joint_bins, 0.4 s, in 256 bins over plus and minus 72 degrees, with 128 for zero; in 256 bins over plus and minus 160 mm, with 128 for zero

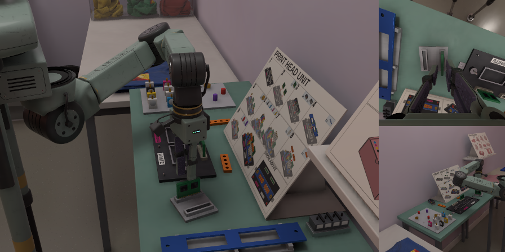R joints -27 105 70 128 65 96 72, 488 -225 90, 0 0 -100, -6 100 0, 18. Torso joints 617. Base. Camera 182 -994 644, 33 82 -47, 93 -38 -1

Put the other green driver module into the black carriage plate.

128 125 135 132 134 124 127 0 128 128 128 128
